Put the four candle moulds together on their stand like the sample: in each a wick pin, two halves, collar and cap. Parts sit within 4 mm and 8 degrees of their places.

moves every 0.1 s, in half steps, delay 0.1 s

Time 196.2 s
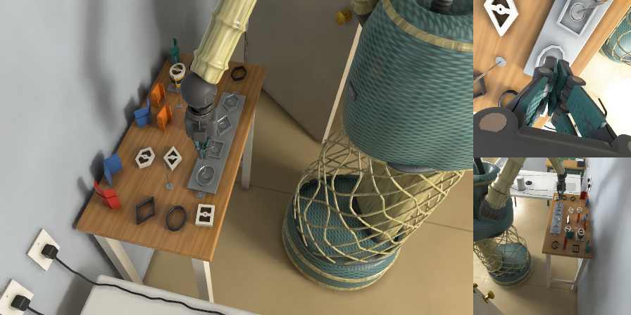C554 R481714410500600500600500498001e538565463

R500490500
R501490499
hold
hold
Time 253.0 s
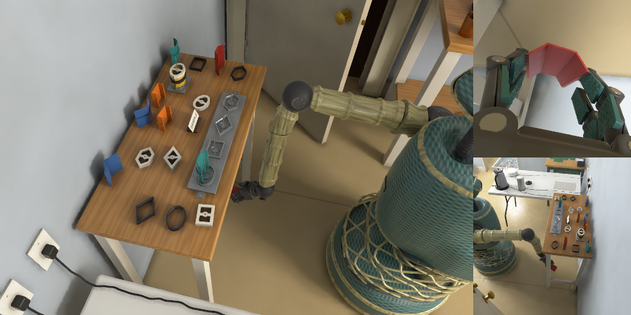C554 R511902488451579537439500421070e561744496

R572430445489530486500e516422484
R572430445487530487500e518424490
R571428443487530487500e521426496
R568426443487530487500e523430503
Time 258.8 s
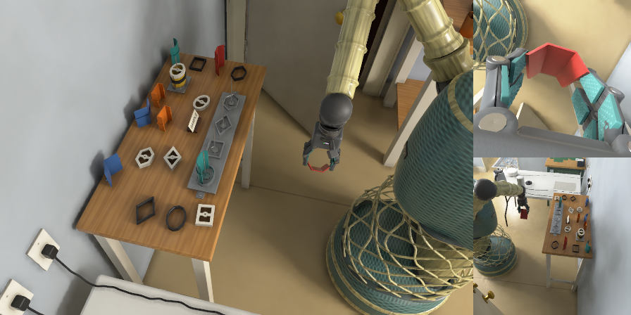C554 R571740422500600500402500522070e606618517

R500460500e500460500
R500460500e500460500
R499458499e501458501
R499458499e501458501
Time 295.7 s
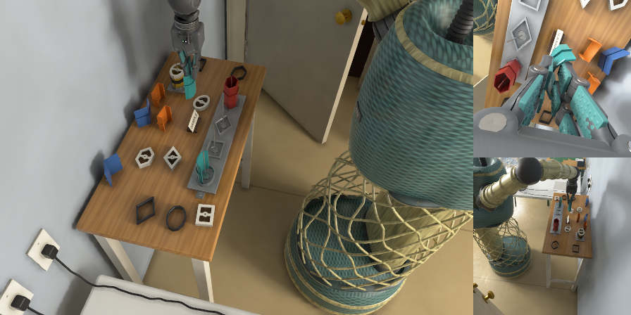C554 R472686460500600500401500515010e543580543

R535502377e470478411
R535500377499504499500e472480409
R535500377497504500500e475482407
R533500380497504500500e477484407
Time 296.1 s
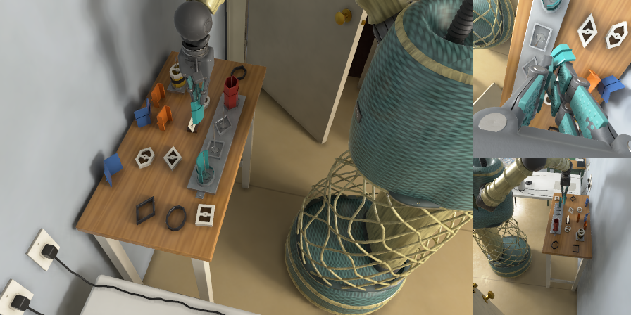C554 R479686433500600501402500518010e536574524

R531502393499504499500e480488415
R526502410e483492426
R517514435499502501500e486500446
R510530459
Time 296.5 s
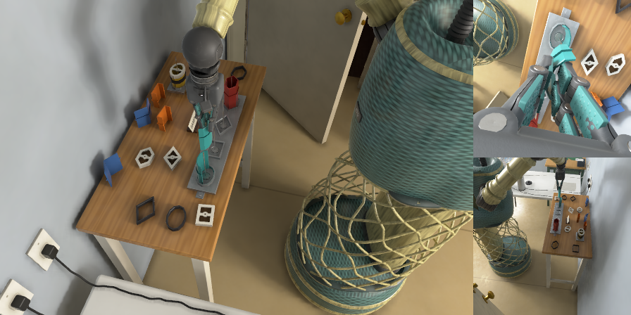C554 R486686410500600501402500520010e532571505

R504560482
R500582494
R501594499e465534473
R500588500
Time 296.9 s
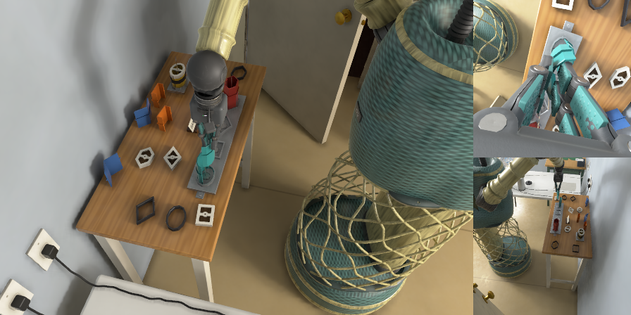C554 R487698405500600500402500521010e527574496

R500566500
R500540500
R503516500
R501504501
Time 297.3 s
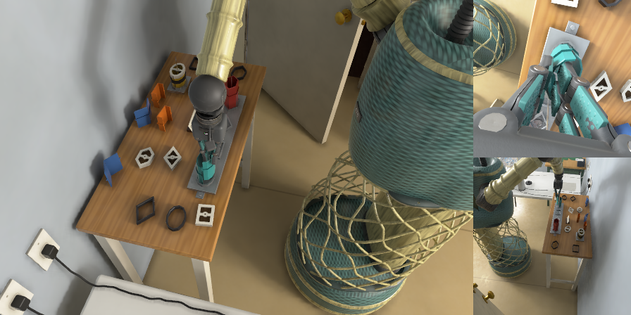C554 R487713405500600500402500521010e522580492

hold
hold
hold
hold
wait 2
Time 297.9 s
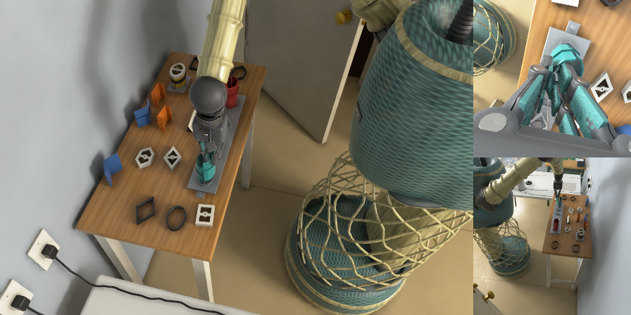C554 R487713405500600500402500521010e522580492

hold
R496510501
R492518503
R492520503
R494518503
R499514501
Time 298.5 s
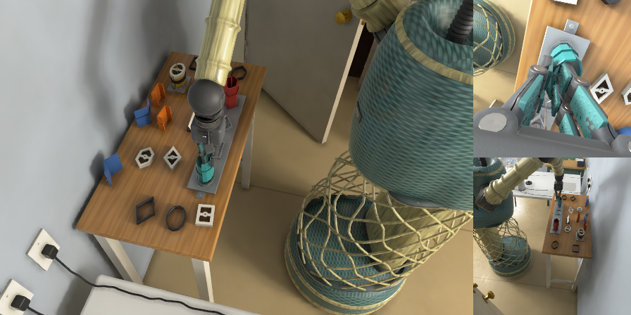C554 R486716405500600500402500521010e521581491

R500510500
R501508499
R501508499
R500508500
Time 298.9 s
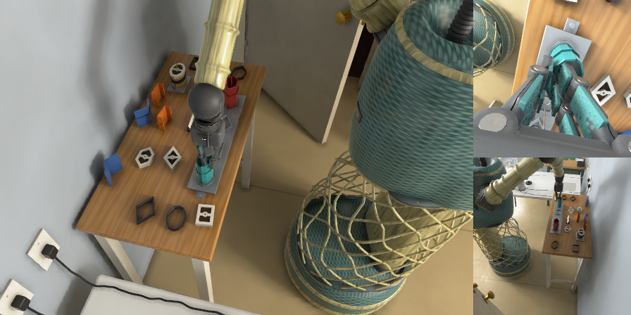C554 R486719406500600500402500521010e520583490

R500508500e492510506
R500504500499500499500e493508507
Re499504504
hold
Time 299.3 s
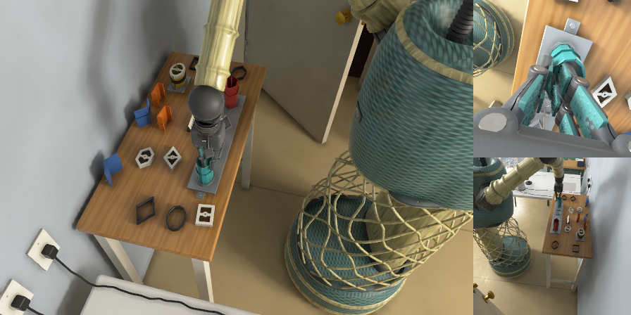C554 R485720406500600500402500521010e519584490

hold
R501500499500500500510
R500500500500500500508
hold
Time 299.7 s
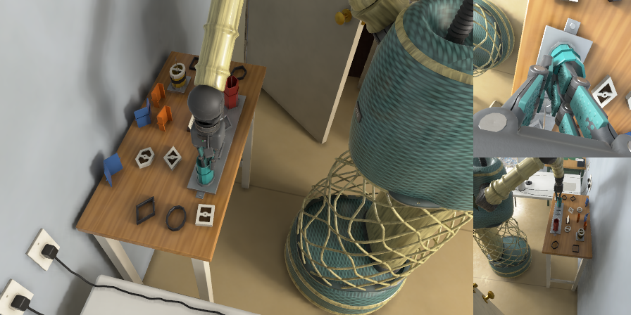C554 R486720406500600500402500521010e519584490

R500500500
hold
hold
R501486499
R501468499
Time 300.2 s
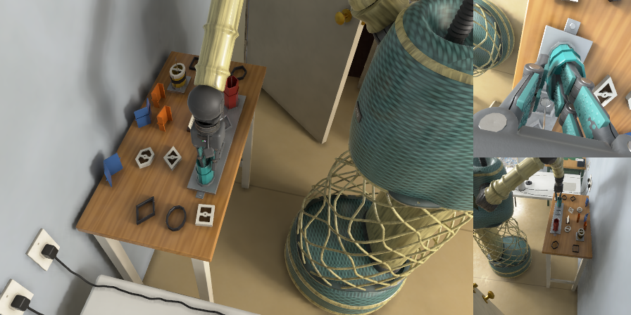C554 R485720406500600500402500521018e519584490

R500442500e518478524
R500428500e523474528
R497440500e518480521
R492462500
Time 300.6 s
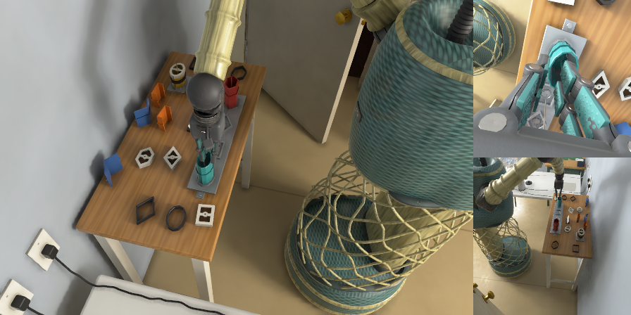C554 R486710406500600500402500521018e523579494

R470484499
R446496500500502500500
R417504501501502501500e473532496
R391506501500502503516e465544493
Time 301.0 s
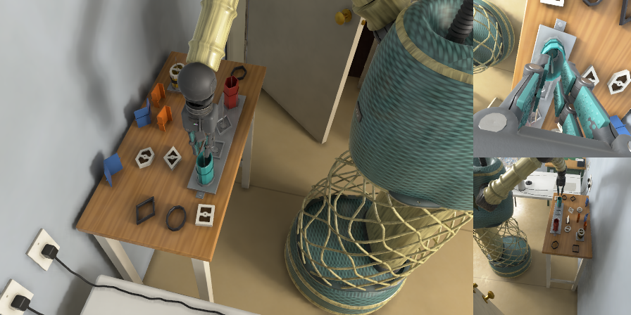C554 R479704406500600500402500521018e522580495

R377510501500502503500e459552487
R368514501e458558480
R366520501501502504500e456564473
R366526501500502506500e456568470
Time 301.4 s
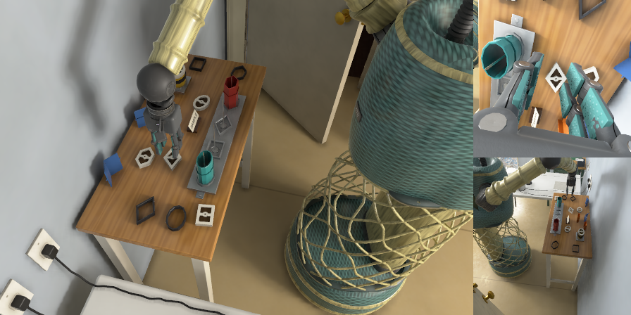C554 R454706406499600500403499523034e514591493

R366526501500502506500e458572466
R368526501e459578462
R384524500500500506500e465572459
R404520500500500506500e473560462
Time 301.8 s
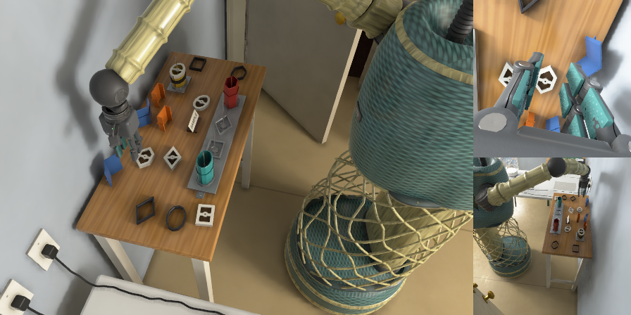C554 R426712407498600501403497524034e504607486

R434512499e482544470
R459508499e490528482
R482504499e497512492
R494500500500502503500e500500497
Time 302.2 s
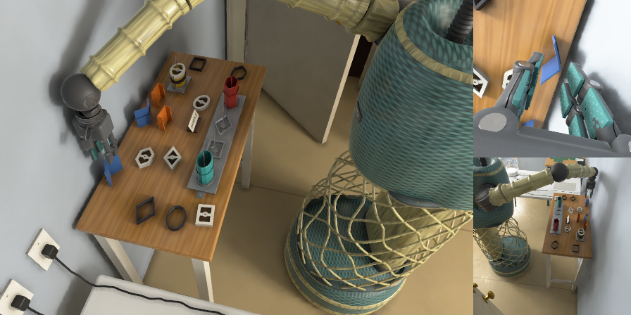C554 R410715408496600501403496524034e500618479

Re501496501
R501498499
R501504499
R500518500
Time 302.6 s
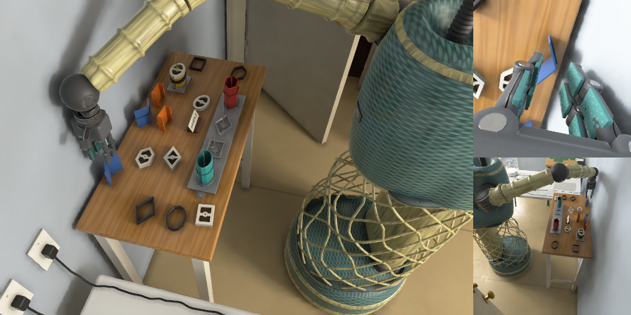C554 R409715408495600501403495525034e500618479

R501534501500502500500
R500540503500504500500
R499536501500504500497
R500528500
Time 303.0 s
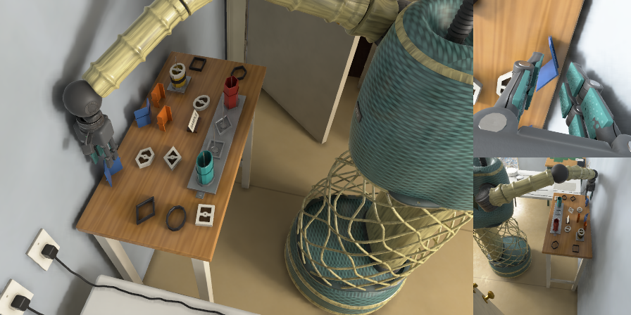C554 R409721408495600501404495526034e499620479

R501520499
hold
R500502500
R500500500500500500479
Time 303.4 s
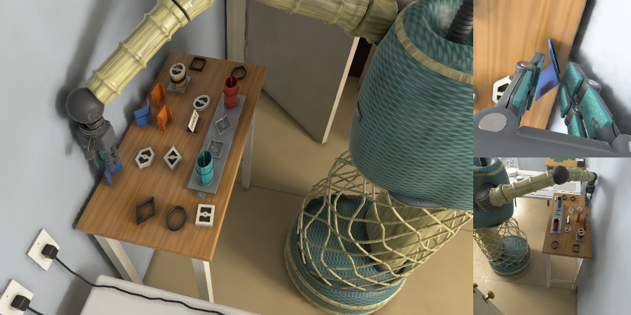C554 R409726408495600501404495527031e498623478

hold
hold
hold
hold
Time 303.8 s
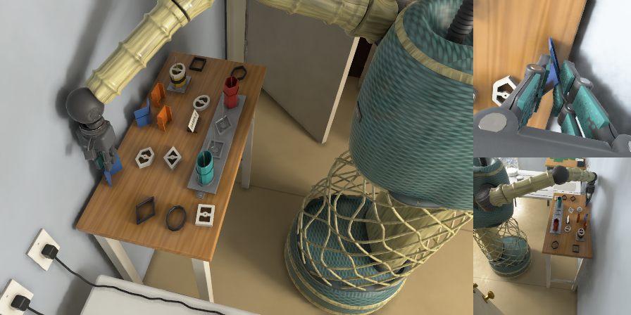C554 R409726408495600501404495527015e498623478

R500498500500500500493
hold
hold
R506486503
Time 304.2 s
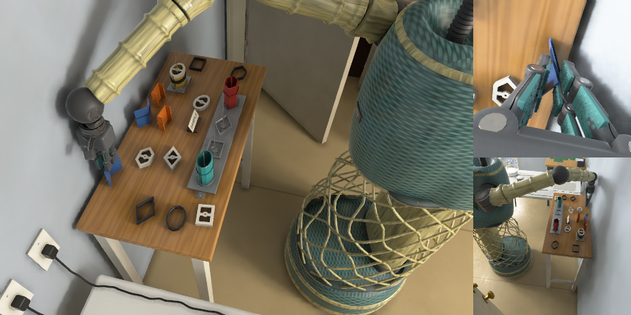C554 R409726408495600501404495527015e498623478

R513468507e507476518
R530438518e517450537
R549416530500498500500e530424552
R575416547e541410572
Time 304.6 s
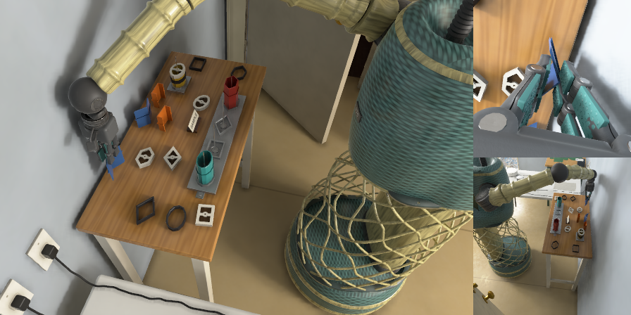C554 R413717411495600501404494527015e500617482

R593432559500498497500
R605460568
R610482571501498496500
R613496571501496496500e552446586
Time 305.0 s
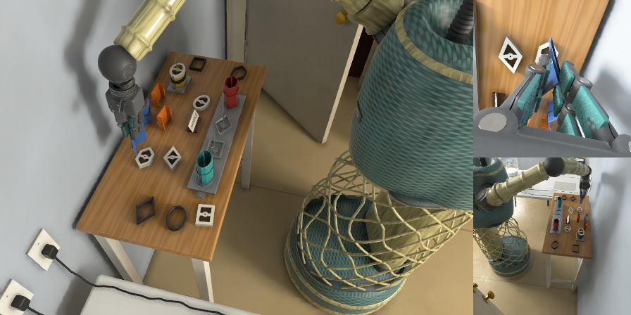C554 R433705423494600501403494526015e510598499

R613498571e552456589
R613500574500498497500
R615500572500498497500
R615502569501498496500e561464575
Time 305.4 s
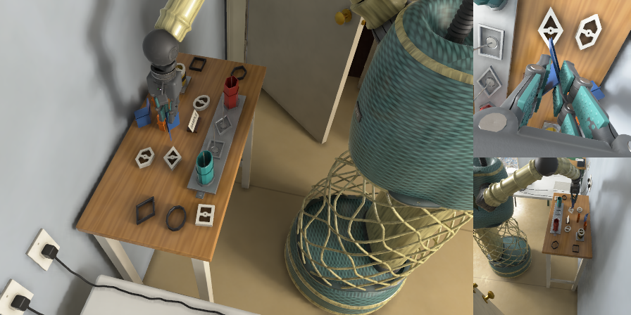C554 R457704438495600500403495523015e522586517

R612500569501498496500e561472575
R605502568501498496500e561474572
R596500562500496497500e558478564
R576500548e547484550
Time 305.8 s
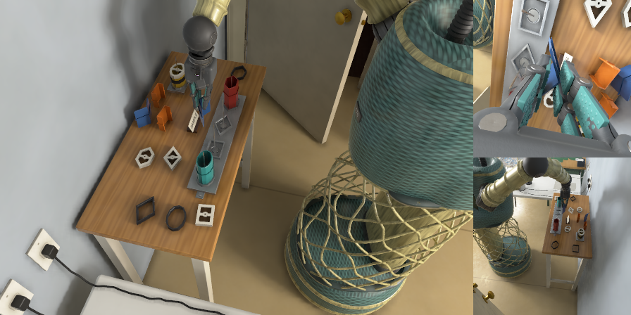C554 R481705452496600500402496522015e536579532

R555500533e534492534
R530506518e517498517
R511512508
R504530501
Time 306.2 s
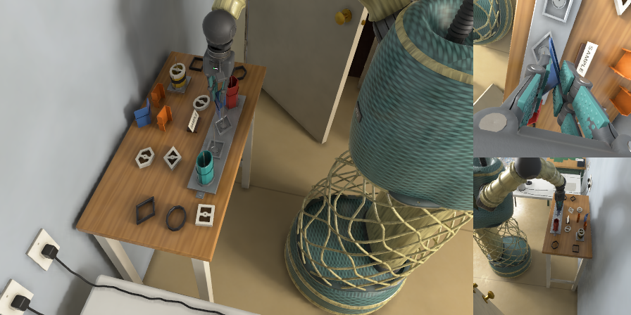C554 R491705458497600500402497521015e544577540

R501548499
R500550500
R499536499
R500518500500500500500
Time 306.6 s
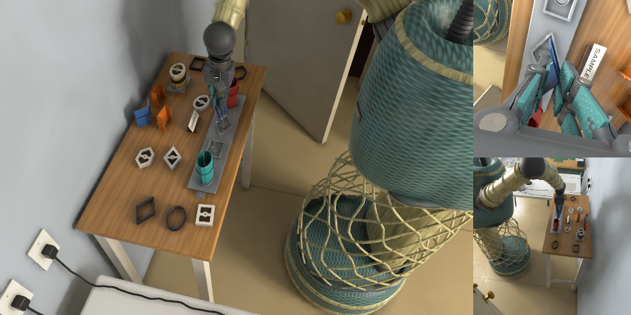C554 R491714458497600500402497521015e540579538

hold
hold
hold
R500510503e494506503
R500518506501502501500e492506500
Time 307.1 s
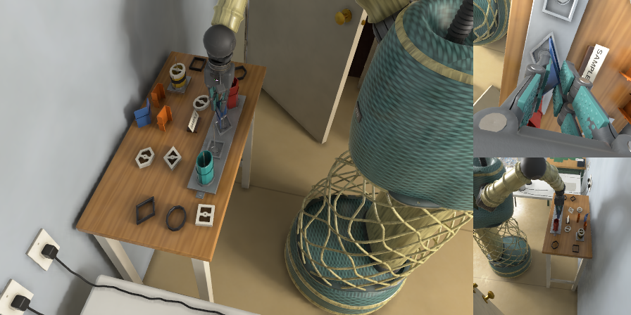C554 R491716459497600500402497521015e538579537

R499520504
R499516501500502503500
R501514499
R501512499
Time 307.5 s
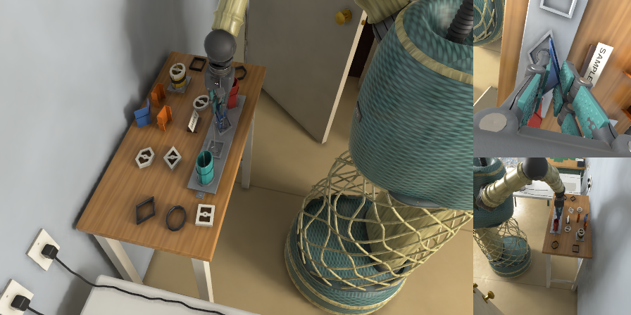C554 R490720459496600501403496522015e537581536

R500510500
R500508500
R500508500
R500506500
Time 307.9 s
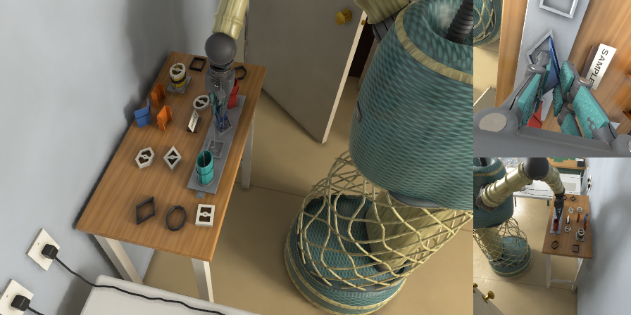C554 R491722459496600501403496522015e535581535

hold
hold
R501500499500500500510
R501500499500500500508
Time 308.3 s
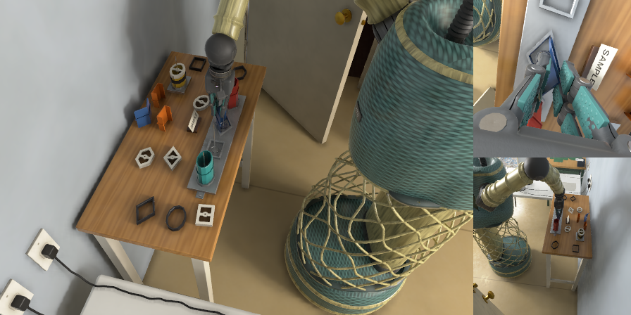C554 R491723459496600500403496522015e535581535

hold
hold
hold
hold
R500488500
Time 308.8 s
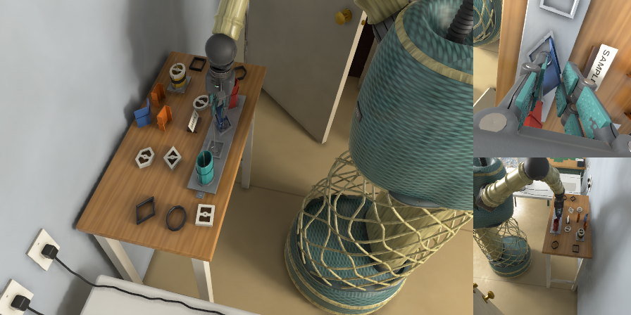C554 R491723459496600500403496522023e535581534

R500470500
R500444500e530484521
R501426499e538480527
R501428499e538478521
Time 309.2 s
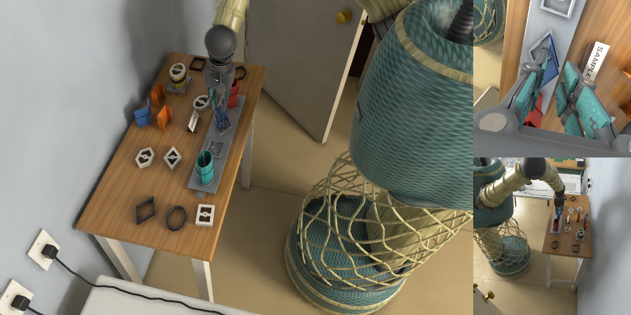C554 R491714459496600500403496522023e539579537

R499446499e528484514
R490470499e511496506
R477488500501502499500e497504500
R455500503501504499500e482514496
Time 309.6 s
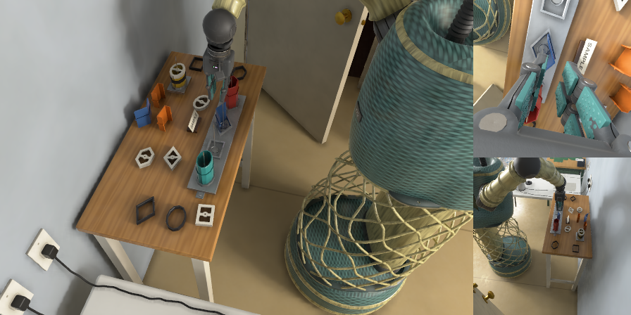C554 R489704459496600500403496522023e545576540

R431504504500508497523
R405510507499510499500
R387514508500510500500e449538480
R377520510500512500500e441548477
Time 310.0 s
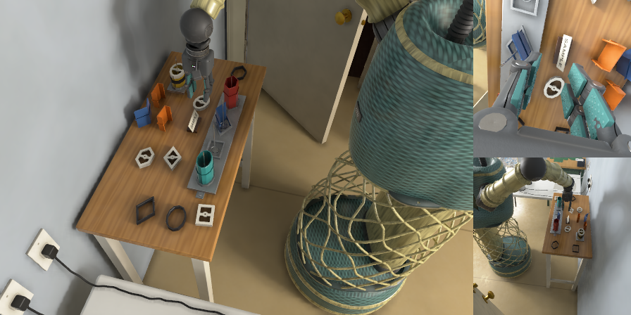C554 R473706461497600500404497528046e539580538

R374524510499512499500e439552473
R376528508499512499500e439556467
R378526508500512500500e442556465
R393524508500512500500e448552467
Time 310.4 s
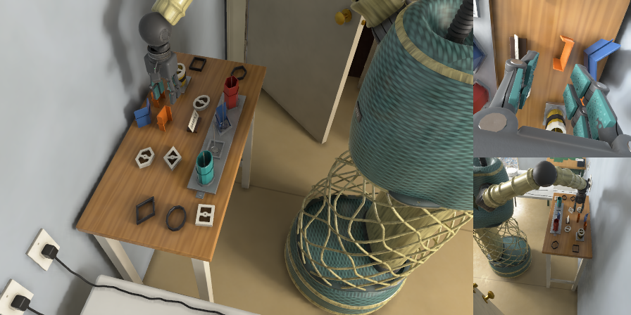C554 R446711463500600500407500537046e526591533

R412522506499510501500e458544472
R441516503500506503500e472532480
R465508501
R483502500
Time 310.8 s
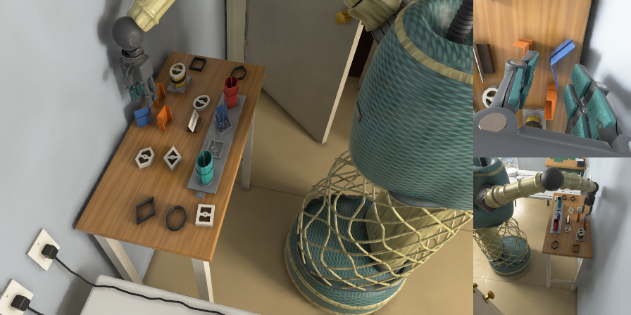C554 R430715465501600500409501542046e516601527

hold
hold
hold
R504518501500502500500
R504536501
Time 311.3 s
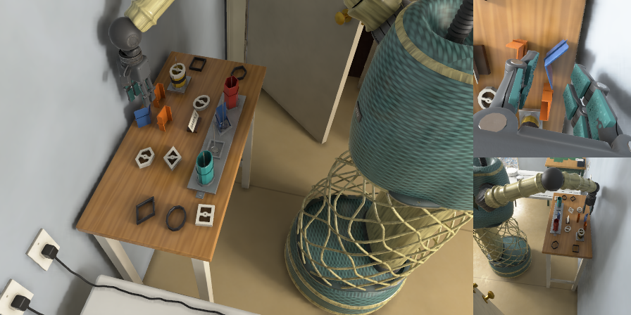C554 R428715465500600500409500542046e515602526

R503542503
R501536501500500500485
R501526501
R501520499
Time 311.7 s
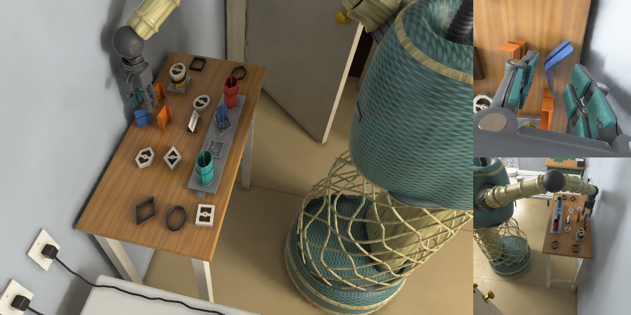C554 R429723465500600500410500543043e514605526

hold
R500504500
hold
R500498500500500500479
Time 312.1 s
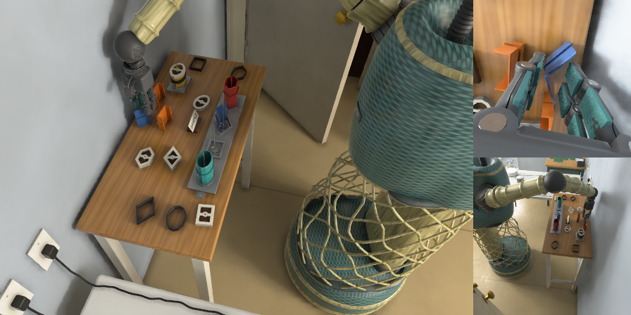C554 R429726465500600500410500543031e513607525

hold
hold
hold
hold
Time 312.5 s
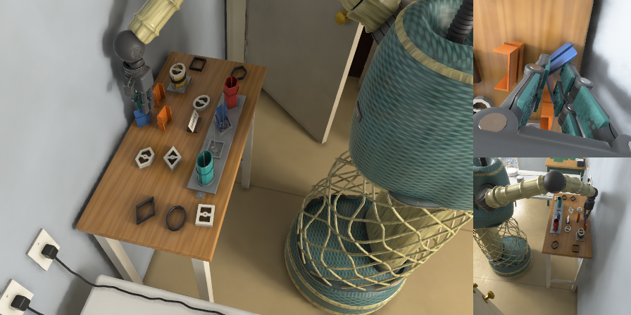C554 R429726465500600500410500543016e513607525

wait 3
R501488499
R501472499
R507446499e517476511
R514424497e527464516
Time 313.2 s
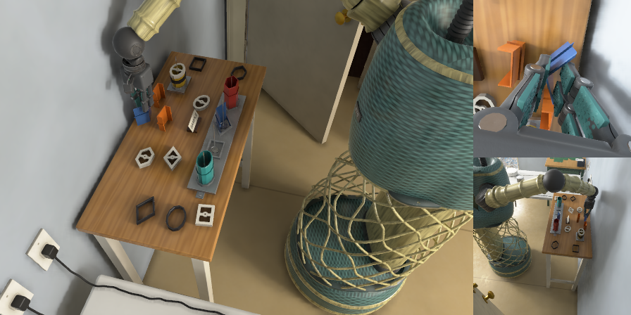C554 R429722465500600500410500543016e514605525

R531404497501498501500e541446518
R554396494501494501500
R579398492501492501500
R599408489501490501500e572428535
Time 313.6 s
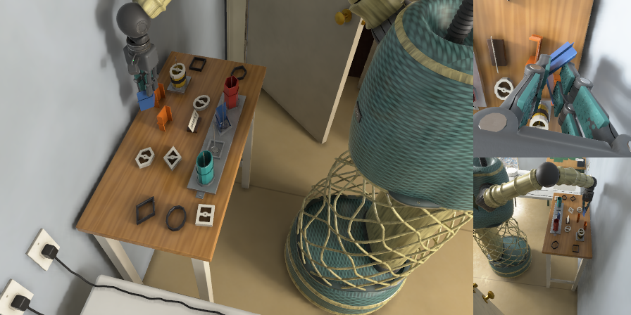C554 R437702464498600500409498541016e522594530

R612430487501490501500e572438538
R617454487501490501500e569446533
R620478487501488501500e564456530
R622494486501488501500e558464527
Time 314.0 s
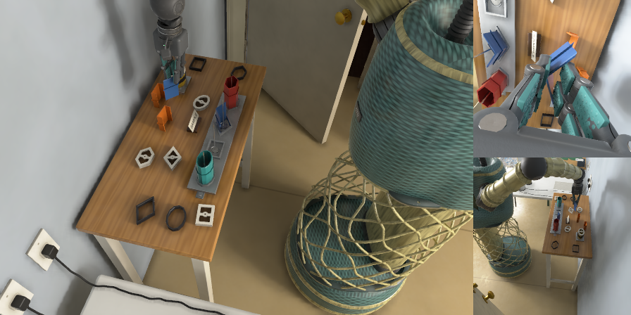C554 R461689462495600501406495534016e538580537

R620500487501490501500e554468523
R619502489500490500500e551470520
R607500489500490500500e545474517
R593502489500490500500e538480513
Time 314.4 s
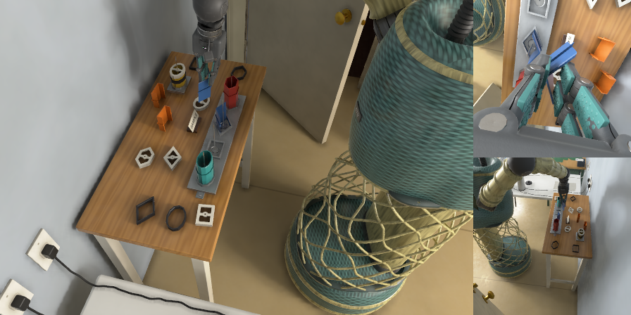C554 R486688459493600502404493526016e550572542

R571502492500492500500e528486506
R548506494e517492503
R525520497501498499500e497500497
R508540497e479508490
